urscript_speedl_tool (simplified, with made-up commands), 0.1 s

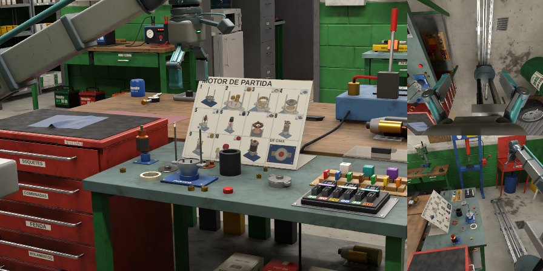R -36 212 1397, 1 100 0, -48 0 -88, 96. Base. Camera 1480, -1 22 97, 100 3 0

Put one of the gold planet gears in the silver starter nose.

speedl(in_tool([-0.044, -0.091, 0.069, 0.00, 0.00, 0.09]), a=5)
rq_move(106)
set_base([0.003, 0.000, 0.00])
